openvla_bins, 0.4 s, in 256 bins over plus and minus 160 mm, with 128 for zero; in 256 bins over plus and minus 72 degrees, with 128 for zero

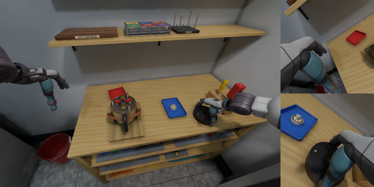R 435 137 733, 1 74 67, -16 -66 73, 119, tips 21 -22 147, 30 136 150, 6 134 152. L -376 8 504, 0 74 67, 18 66 -73, 119, tips 22 14 152, 30 -130 154, 6 -130 154. Base. Head -10 42. Camera 619, 0 -74 -67

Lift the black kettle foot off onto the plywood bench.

128 129 128 128 128 128 255 127 124 126 129 135 124 128 132 126 128 128 128 128 128 128 255 128 128 128 128 128 128 128 128 128 128 128 128 128 128
